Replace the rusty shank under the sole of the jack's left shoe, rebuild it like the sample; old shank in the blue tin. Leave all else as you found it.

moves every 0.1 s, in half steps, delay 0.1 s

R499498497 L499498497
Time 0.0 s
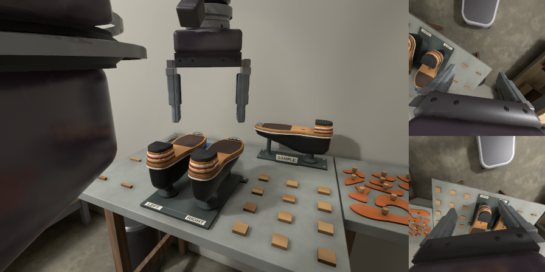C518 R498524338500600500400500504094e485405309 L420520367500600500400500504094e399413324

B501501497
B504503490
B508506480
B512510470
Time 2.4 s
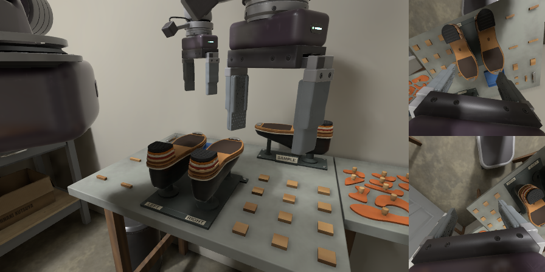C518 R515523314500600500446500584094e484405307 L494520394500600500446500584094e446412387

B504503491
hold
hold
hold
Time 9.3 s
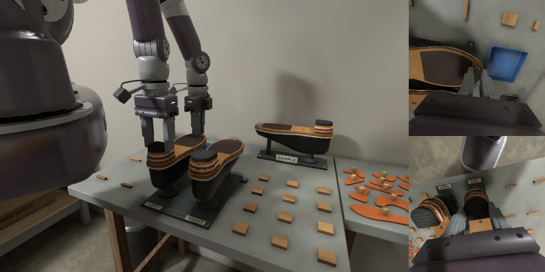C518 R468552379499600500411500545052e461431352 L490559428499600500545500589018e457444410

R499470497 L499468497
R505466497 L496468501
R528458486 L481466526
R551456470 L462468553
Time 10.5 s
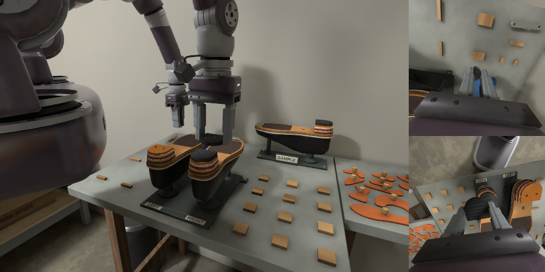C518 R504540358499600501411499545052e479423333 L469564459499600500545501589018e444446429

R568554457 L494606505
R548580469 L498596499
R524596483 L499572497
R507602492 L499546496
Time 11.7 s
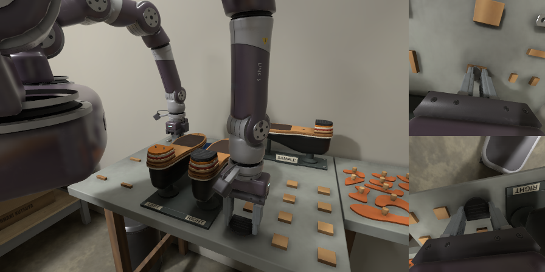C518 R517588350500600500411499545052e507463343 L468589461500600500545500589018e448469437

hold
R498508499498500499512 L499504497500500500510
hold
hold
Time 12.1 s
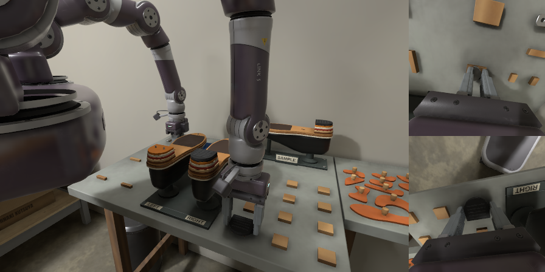C518 R517589350500600500411500545064e507463343 L468589461501600501545499589027e448469437

hold
R497496497 L497500497
R499484497 L497488497
R499468497500500500505 L499472497500498500496
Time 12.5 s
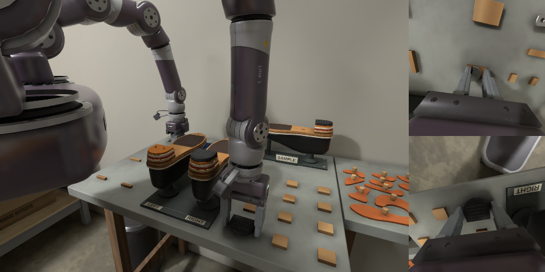C518 R517588350500600500411500545064e507463343 L468588461500600500545500589028e447468437

R498440499 L504458499500486500500
R498416499 L507454498500474500500
R501400498 L511454499500466500500
R501392498 L513452500500464500500
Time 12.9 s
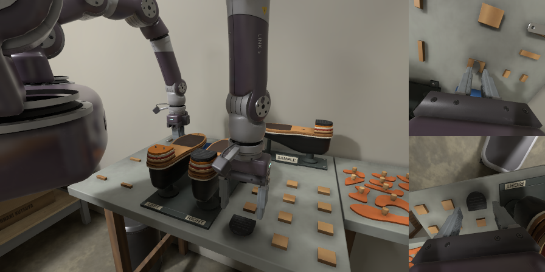C518 R517575350500600500411500545069e504453341 L469580461500600501533499594024e447463436

R500392500 L512450502500464500500
R494392505 L512450502500462500500
R475400513 L513452500500462500500
R452414525 L513452500500464500500
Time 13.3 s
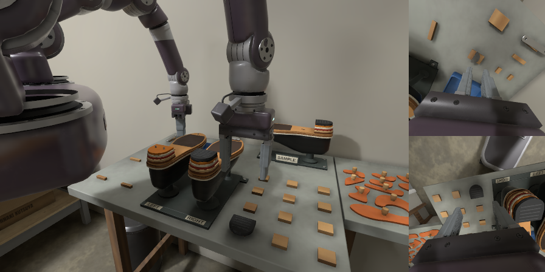C518 R516552350501600500411501545069e494434334 L472570461500600501506499600024e446455433

R431442539 L512452502500464500500
R413468548 L512452502500464500500
R406486552 L512452502500464500500
R404494551 L511452499500464500500
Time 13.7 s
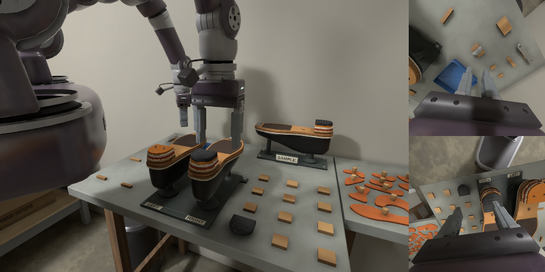C518 R501541359501600500411501545069e480424334 L475560462500600501479499598024e446449430

R404496551 L511452499500464500500
R402498553 L511456499500468500500
R403502553 L508468501500476500500
R408510551 L504480499498486499500
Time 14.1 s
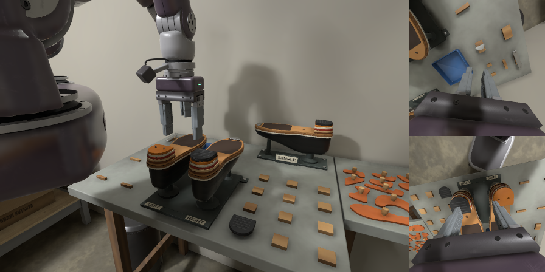C518 R481541371501600499411501545069e469423340 L477551462500600501456499590024e444443427

R427532538 L503490499498494499500
R450552524 L501496498500498500500
R476552511
R491542501
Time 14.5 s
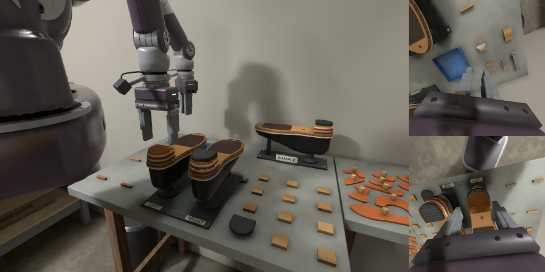C518 R468550379501600499411501545069e461430351 L477549462500600500451500587024e444442427

R497524497
hold
hold
R499500497
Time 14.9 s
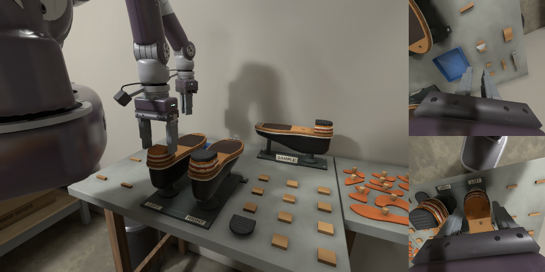C518 R468553379500600500411500545069e461432353 L477549462500600500452500587024e444442427

hold
R501500498500500500460
R501498498500500500460
R499498497500500500460
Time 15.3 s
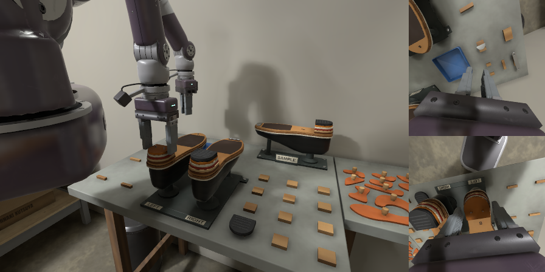C518 R468553379500600500411500545055e461432353 L477549462500600500452500587024e444442427

R499498497500500500490
R499498497500500500490
R501498498502500501490
hold
R499498496500500500500
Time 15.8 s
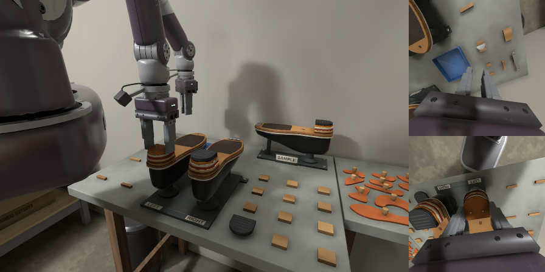C518 R468553379500600500411500545055e461432353 L477549462500600500452500587024e444442427

hold
R499500497
hold
hold
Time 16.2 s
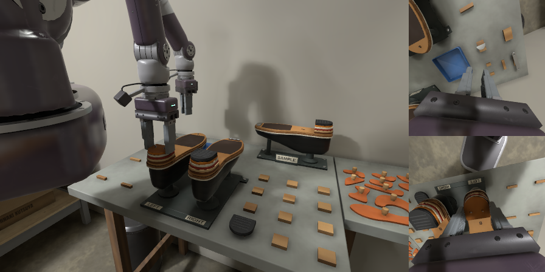C518 R468553379500600500411500545055e461432353 L477549462500600500452500587024e444442427

hold
R499474497
R504450495
R526440483
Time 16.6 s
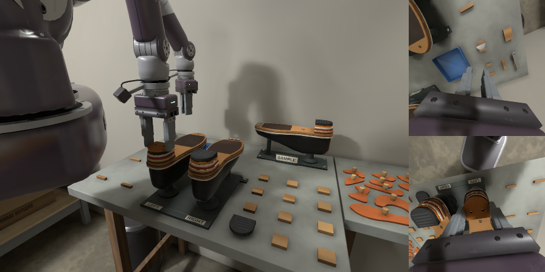C518 R468548379500600500411500545055e461429349 L477549462500600500452500587024e444442427

R554446469
R579466456
R595488446
R602500444
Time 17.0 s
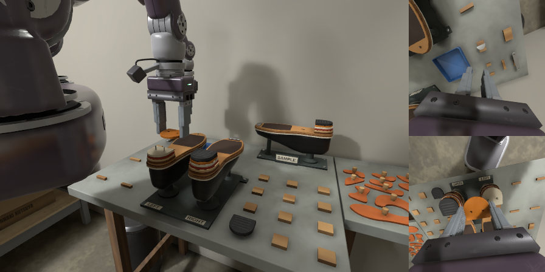C518 R480541372499600500411499545055e466424342 L477549462500600500452500587024e444442427

R602504444
R600506441
R600508441
R600520443
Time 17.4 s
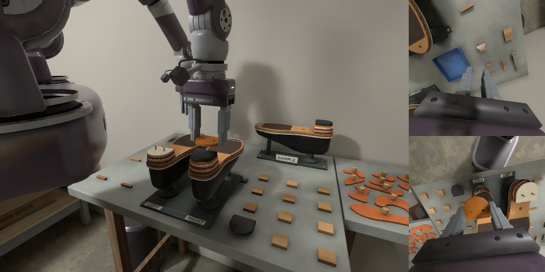C518 R501542360499600500411499545055e478424335 L477549462500600500452500587024e444442427

R595536446
R590552449
R582566453
R570580457
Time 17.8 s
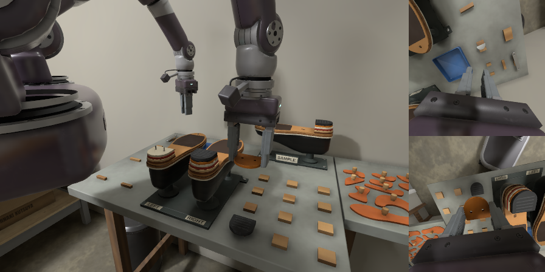C518 R523552348499600500411499545055e497434331 L478549462500600501452500587024e444442427

R560590464
R549598469
R539602475
R527604481
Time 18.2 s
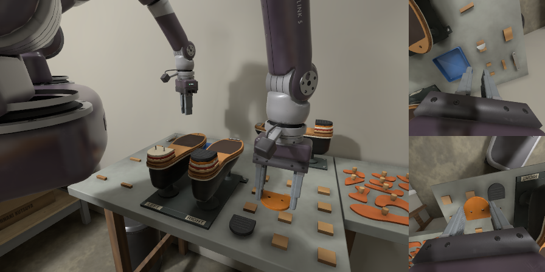C518 R534573342499600500411499545055e511451331 L478549462500600501452500587024e444442427

R514598488
R504572495
R499544497
R497520497
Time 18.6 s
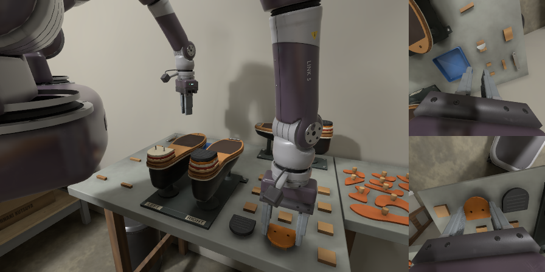C518 R536588340499600500411499545055e516464331 L478549462500600501452500587024e444442427

hold
hold
hold
R499508497500500500511
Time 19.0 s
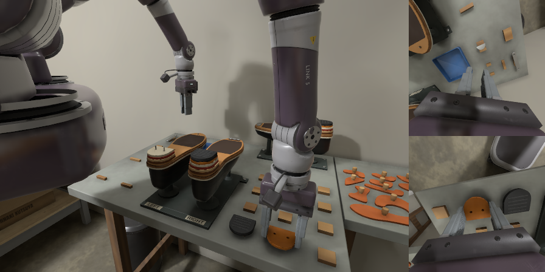C518 R536588340499600500411500545055e516465332 L477549462500600500452500587024e444442427

hold
hold
R498498499
R496494499
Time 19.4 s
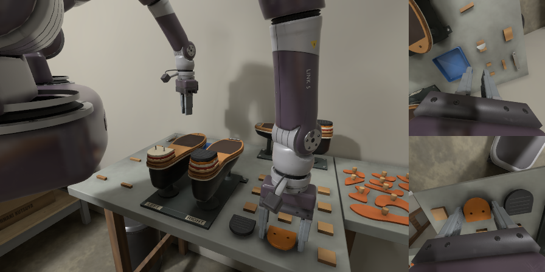C518 R536590340499600500411499545066e516466332 L478549462500600500452500587024e444442427

R498484499
R498470499
R496442501
R492418504500500500506
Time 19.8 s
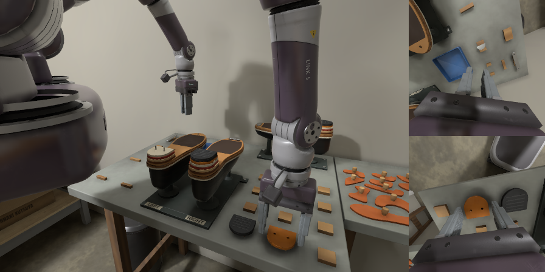C518 R536583340500600500411500545066e514460331 L478549462500600500452500587024e444442427

R480404510
R467402517
R457404522
R450410526
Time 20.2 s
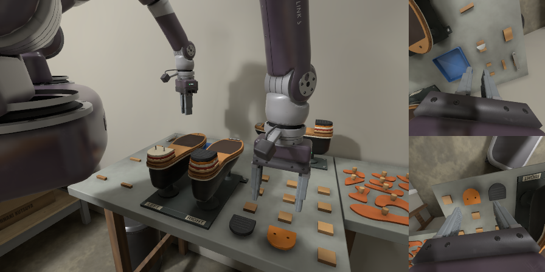C518 R530563344500600500411500545072e504442331 L477549462500600500452500587024e444442427

R440418531
R432424537
R424436541
R415448542
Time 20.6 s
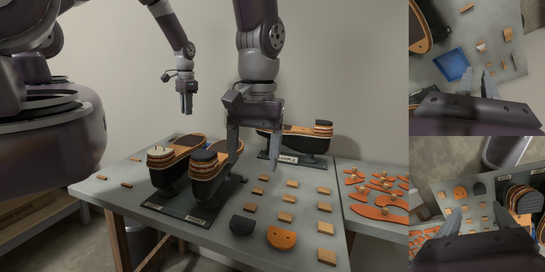C518 R518548351501600500411501545072e493431331 L478549462500600500452500587024e444442427

R410464545
R407478548
R405488550
R405494550
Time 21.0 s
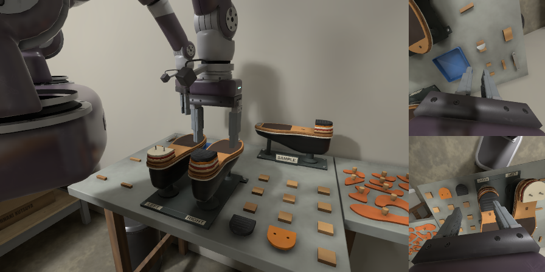C518 R500542361501600499411501545072e479424334 L477549462500600500452500587024e444442427

R403496549
R403498549
R403504547
R410516545
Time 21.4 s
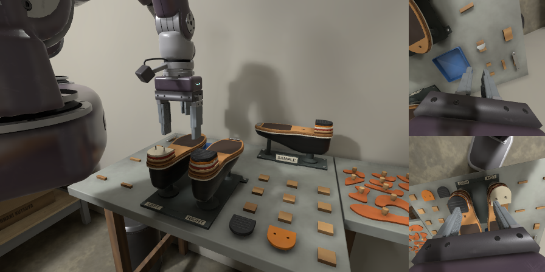C518 R480541372501600499411501545072e468424340 L477549462500600500452500587024e444442427

R431538533
R456556520e487538555 Le500504500
R481556507
R494544500
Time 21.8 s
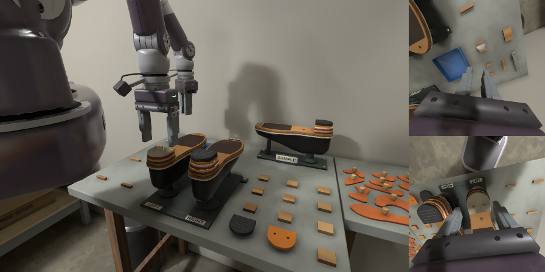C518 R468550379500600499411500545072e461429349 L477549462500600500452500587024e444442427

R499524497
R497508497
hold
R499500497
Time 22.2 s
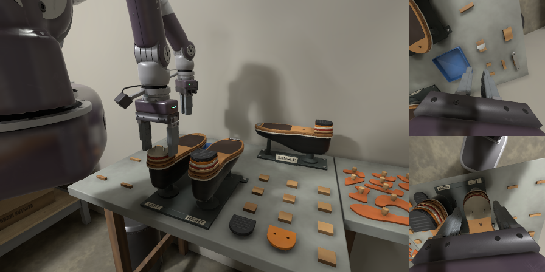C518 R468555379499600500411500545072e462433354 L477549462500600500452500587024e444442427

R501500498500500500460
R501498498500500500460
R499498497500500500460
R499498497501500498490
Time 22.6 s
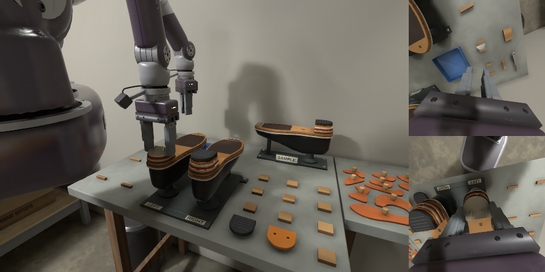C518 R468555379499600500411500545057e462433354 L477549462500600500452500587024e444443427

R499498497501500498490
R499498497502500501490
hold
hold
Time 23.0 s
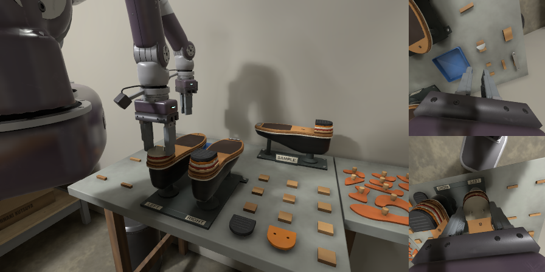C518 R467555379500600500411500545057e461433354 L477549462500600500452500587024e444442427

hold
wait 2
R501490498
R501480498
R499466497
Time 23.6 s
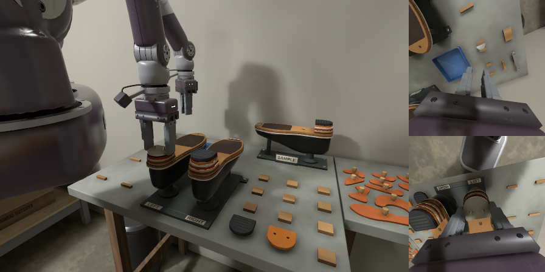C518 R468553379500600500411499545057e462433353 L477549462500600500452500587024e444443427

R503454497
R530446491
R560448483
R588466475
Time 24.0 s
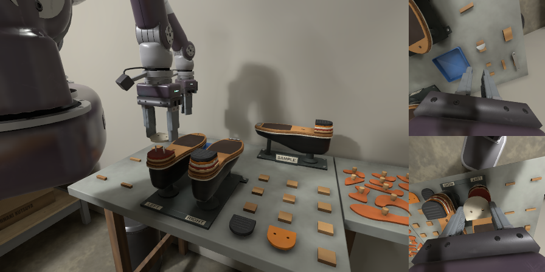C518 R472544378499600501411499545057e462426347 L477549462500600500452500587024e444443427

R605488472
R614500471
R614504471
R614506471
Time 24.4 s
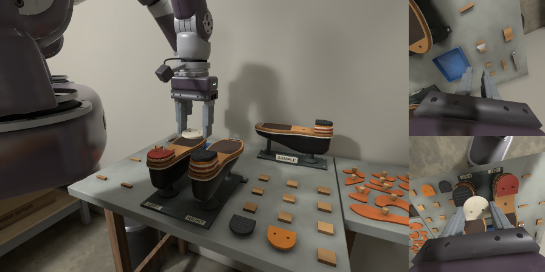C518 R494541373499600501411498545057e473425341 L478549462500600500452500587024e444443427

R613510468
R610520470
R608532471
R601550473
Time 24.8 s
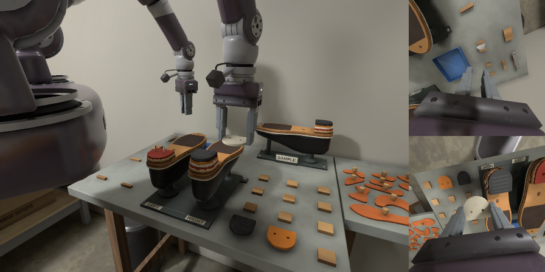C518 R520545365499600500411499545057e491432338 L477549462500600501452500587024e444442427

R591566476
R580580479
R569588480
R558598483
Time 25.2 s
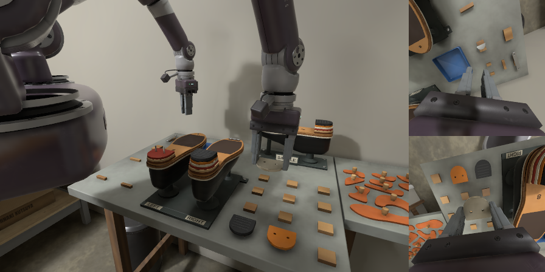C518 R537561361499600500411499545057e505447339 L478549462500600501452500587024e444442427

R548602486
R533604489
R517598493
R506574495
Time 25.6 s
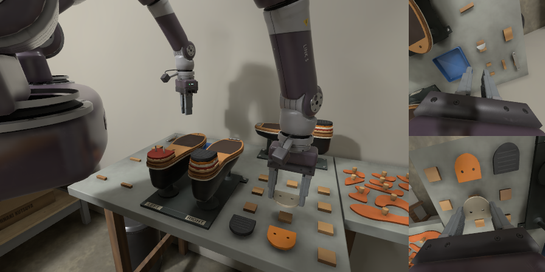C518 R545583359499600500411499545057e514466340 L478549462500600501452500587024e444442427

R501546498
R499520497
hold
hold
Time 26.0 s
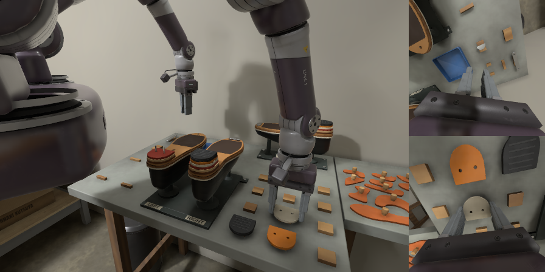C518 R546588359500600500411500545057e515471341 L477549462500600501452500587024e444442427

hold
R497506497500500500512
hold
R498500499
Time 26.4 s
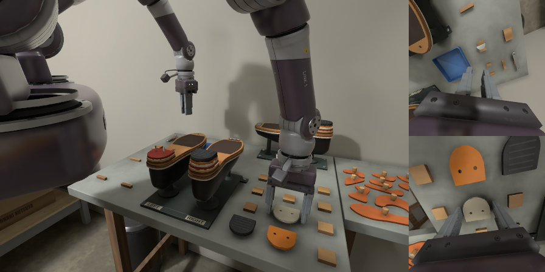C518 R545589359499600500411499545069e515472341 L478549462500600500452500587024e444442427

R498484499
R498468499
R496440501
R489416503500500500505
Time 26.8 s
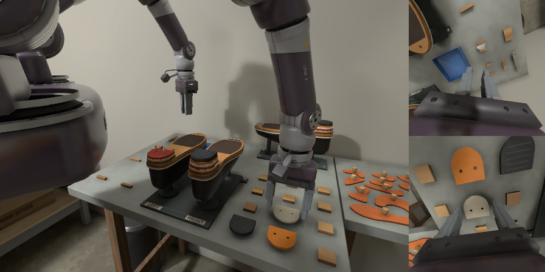C518 R545584359500600500411500545069e514469340 L478549462500600500452500587024e444442427

R477402505
R462400507
R449404509
R439410512
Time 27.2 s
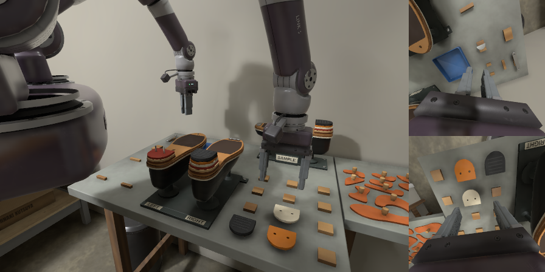C518 R540564360500600500411500545074e508452339 L478549462500600500452500587024e444442427

R430418516
R421426517
R412438518
R405450520
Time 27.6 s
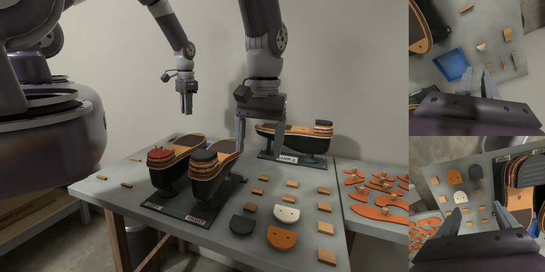C518 R522546365501600500411500545074e491433338 L478549462500600500452500587024e444442427

R399466522
R394478523
R392488523
R390494522
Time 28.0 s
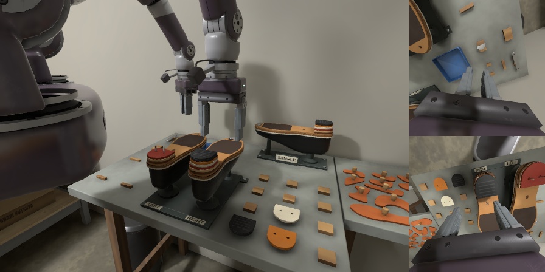C518 R504541370501600500411501545074e481427339 L477549462500600500452500587024e444442427

R390496522
R392498523
R394508523
R401522521
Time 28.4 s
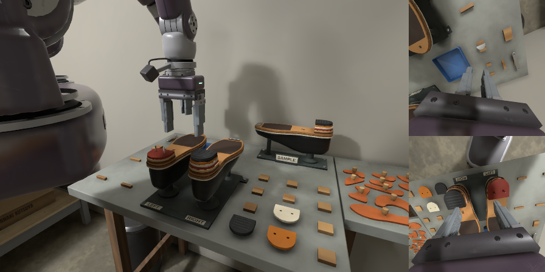C518 R481541376501600500411501545074e468424342 L477549462500600500452500587024e444442427

R427544513499500502500
R456562505
R481560500
R494546498
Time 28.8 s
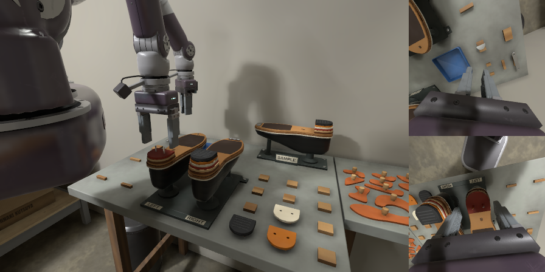C518 R468553379500600499411501545074e461432352 L477549462500600500452500587024e444443427

R499524497
R499508497
R499500497
hold
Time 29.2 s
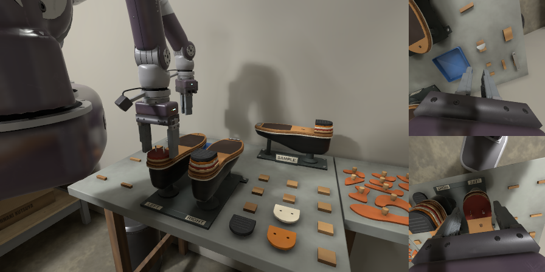C518 R468556379500600500411500545074e462434354 L477549462500600500452500587024e444442427

hold
R499500497500500500460
R499500497500500500460
R499498497500500500460
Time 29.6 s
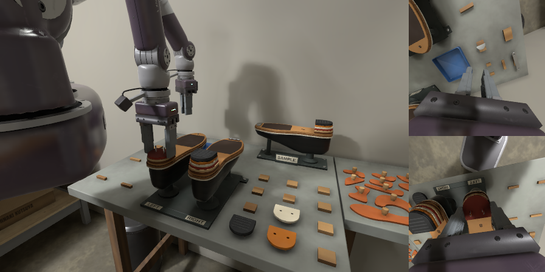C518 R468556379500600500411500545059e462434354 L477549462500600500452500587024e444443427

R499498497500500500490
R501498498500500500490
R501500498500500500490
hold
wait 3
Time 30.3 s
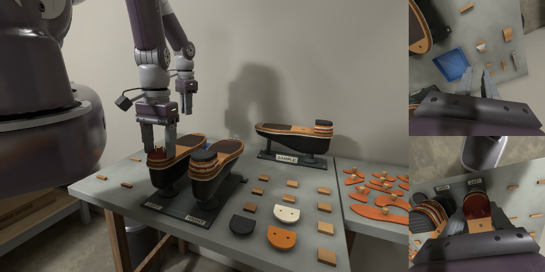C518 R468556379500600500411500545059e462435354 L477549462500600500452500587024e444443427

R499488497
R499476497
R501460498
R506446495
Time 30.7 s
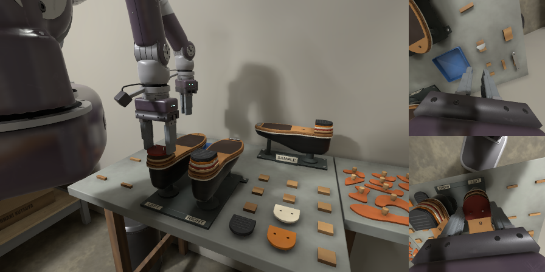C518 R468553379500600500411500545059e461433353 L477549462500600500452500587024e444443427

R524440484
R547446471
R571466460500500500500
R587488450
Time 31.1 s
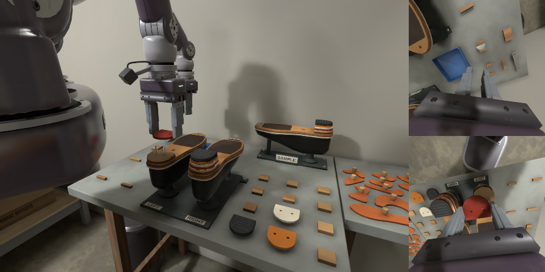C518 R475541376499600500411499545059e463425344 L477549462500600500452500587024e444443427

R594500448
R595504446
R595504446
R595504446
